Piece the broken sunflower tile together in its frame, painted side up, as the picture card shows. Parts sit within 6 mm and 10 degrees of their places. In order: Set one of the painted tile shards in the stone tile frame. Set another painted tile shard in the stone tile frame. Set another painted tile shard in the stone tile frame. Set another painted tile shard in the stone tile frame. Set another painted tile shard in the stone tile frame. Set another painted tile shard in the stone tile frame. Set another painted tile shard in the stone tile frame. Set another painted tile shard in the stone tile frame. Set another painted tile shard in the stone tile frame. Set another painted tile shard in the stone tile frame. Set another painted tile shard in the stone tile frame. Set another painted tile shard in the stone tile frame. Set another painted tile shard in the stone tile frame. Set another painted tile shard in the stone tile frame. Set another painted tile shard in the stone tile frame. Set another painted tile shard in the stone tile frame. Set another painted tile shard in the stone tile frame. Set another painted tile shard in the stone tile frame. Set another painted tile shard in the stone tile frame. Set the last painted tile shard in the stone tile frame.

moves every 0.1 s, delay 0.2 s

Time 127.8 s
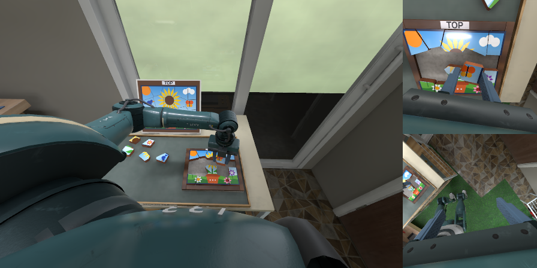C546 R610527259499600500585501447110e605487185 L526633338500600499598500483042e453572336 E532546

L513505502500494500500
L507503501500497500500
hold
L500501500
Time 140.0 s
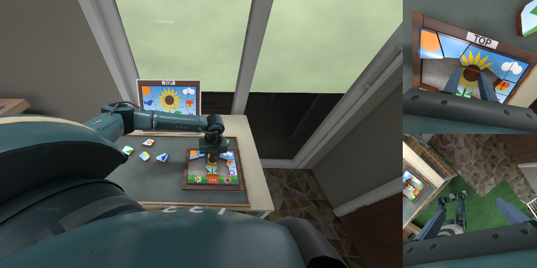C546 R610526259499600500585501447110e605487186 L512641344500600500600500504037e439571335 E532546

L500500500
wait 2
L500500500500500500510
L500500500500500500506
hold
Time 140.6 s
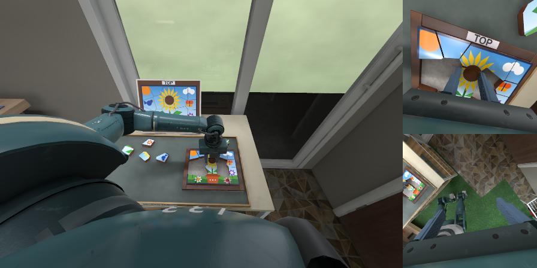C546 R610526259499600500585501447110e605487186 L512641344500600500600500503038e439572334 E532546

hold
hold
hold
L500491500
L500483500500501500500
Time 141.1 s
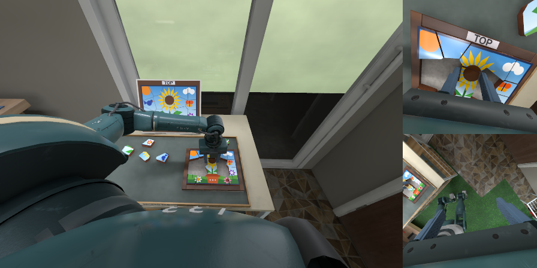C546 R610526259499600500585501447110e605487186 L512641344500600500600500503043e439572335 E532546

L497482501500504500500
L491488501500508500515
L483494503500516500500
L475498504500525500500
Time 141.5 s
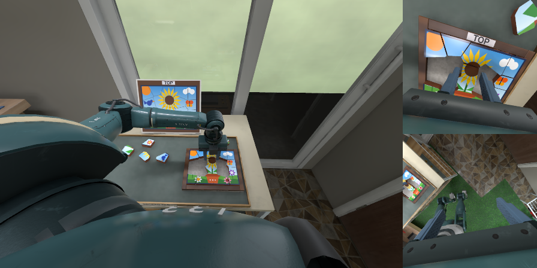C546 R610527259499600500585501447110e605487186 L511635344500600500600500498049e437569335 E532546

L465500505500536500500
L457500505500543501500
L453500506500546501500
L453500506500547500500
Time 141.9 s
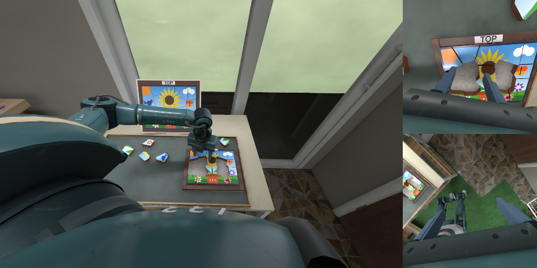C546 R610526259499600500585501447110e605487186 L497634346500600500588500452058e425564333 E532546

L453500506500548500500
L453500506500548500500
L453500507500548501500
L454501506499546501500
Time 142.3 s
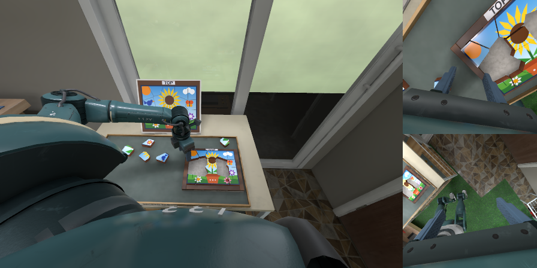C546 R610526259499600500585501447110e605487186 L477634349500600501538500407058e409556327 E532546

L460504505499541501500
L467507504500534500500
L475508503500525500500
L482508503500518500500
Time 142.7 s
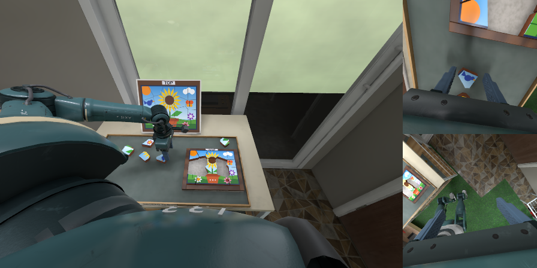C546 R610526259499600500585501447110e605487186 L461636351500600500480500402058e400550320 E532546

L491506502500511500500
L495503501500505501500
L498501500
L499500500500501500500
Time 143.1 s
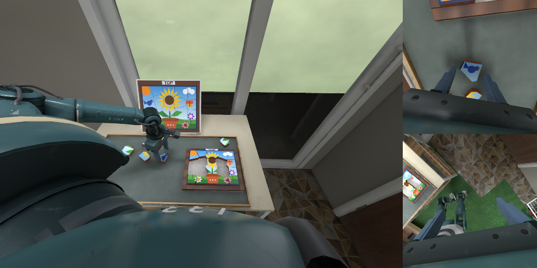C546 R610526259499600500585501447110e605487186 L456638352500600500463500407058e398549318 E532546

hold
L500500500
L501502500
L501508500
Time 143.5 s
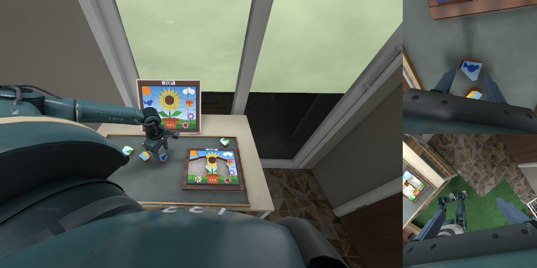C546 R610526259499600500585501447110e605487186 L455638352500600500462500408058e398549318 E532546

L500513501500499500500
L500515501
L500514501
L500509499
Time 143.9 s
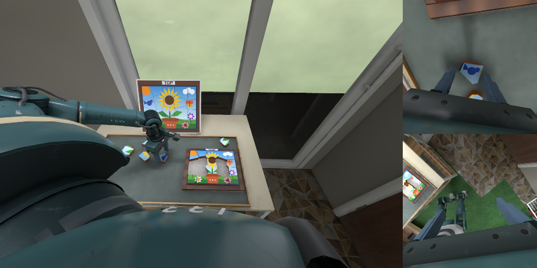C546 R610526259499600500585501447110e605487186 L455643352500600500463500407058e399551319 E532546

L500504500
hold
hold
L500500500500500500484
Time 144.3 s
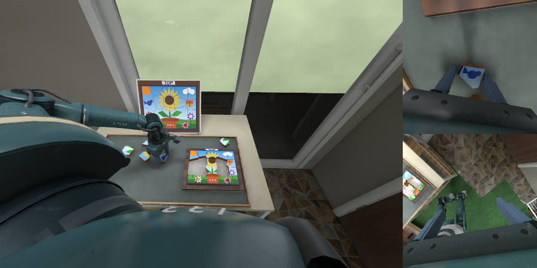C546 R610526259499600500585501447110e605487186 L455645352500600500463500407058e400552320 E532546

hold
hold
hold
hold
hold
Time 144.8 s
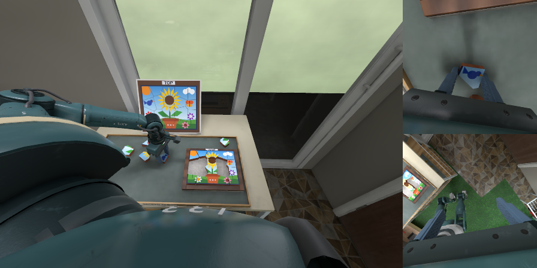C546 R610526259499600500585501447110e605487186 L455645352500600500463500407048e400552320 E532546

L500490500500500500490
L500480500
L502475500500497500500
L505476499500492500500
L509479498500484500500
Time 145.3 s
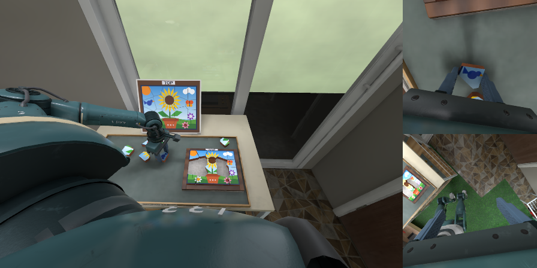C546 R610526259499600500585501447110e605487185 L456640352500600500463500407048e398550318 E532546

L514482496500477500500
L520490494500468500500e508501508
L525496494500461500500e511504511
L527500493500457500500
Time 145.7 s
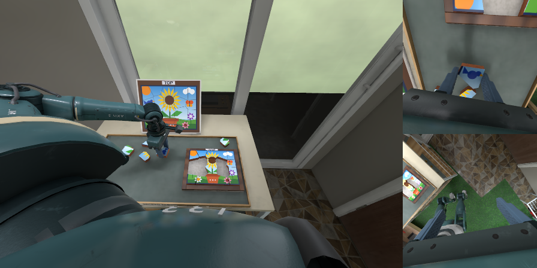C546 R610526259499600500585501447110e605487186 L460632351500600500488500401048e399549319 E532546

L527501492500456500500
L526500492500457499500
L526500492500457499500
L526500493500456500500
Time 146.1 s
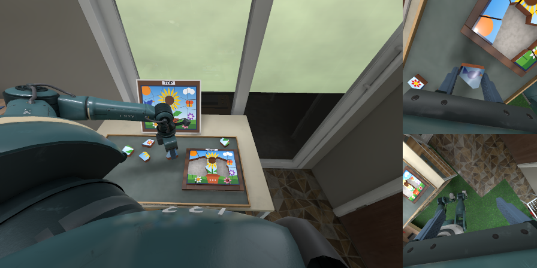C546 R610527259499600500585501447110e605487185 L471632348500600500548500412048e405553324 E532546

L527500493500456500500
L527499493500456500500e519509511
L526500492500458499500
L522504494500463499500
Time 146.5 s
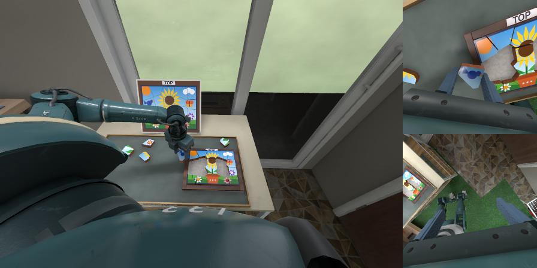C546 R610527259499600500585501447110e605487185 L482632345500600500590500457048e413558328 E532546

L518509494499469500500
L513510496499477500500
L510508498500484500500
L506505499500490500500
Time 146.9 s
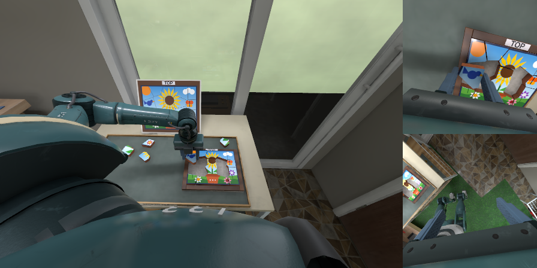C546 R610527259499600500585501447110e605487185 L491634342500600499600500505048e419562331 E532546

L503503499500495500500
L501501499500498500500
hold
L500500500
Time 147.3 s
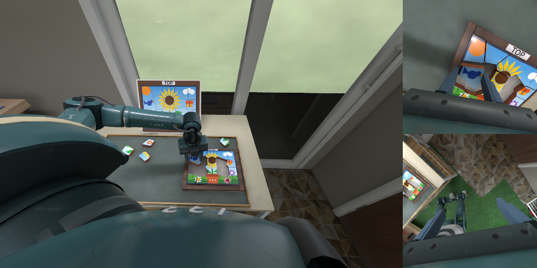C546 R610527259499600500585501447110e605487185 L493636342501600500598500518048e420564331 E532546

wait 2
L499501501501500500500
L498502501502500500500
L498504501
L499505501
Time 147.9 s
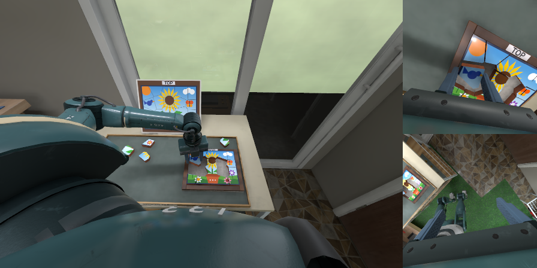C546 R610527259499600500585501447110e605487185 L493637342500600500598499518048e420564331 E532546

L500506500
L501505500
L500505500
L499505500
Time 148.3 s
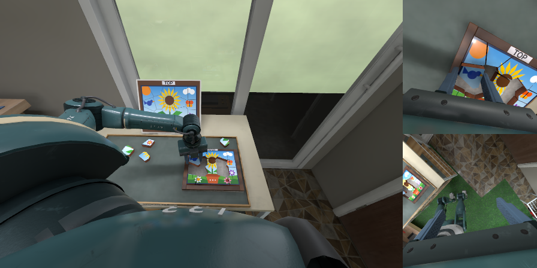C546 R610527259499600500585501447110e605487185 L492639342500600501598499518048e420565331 E532546

L499505500
L499505501
L499505501
L499505500
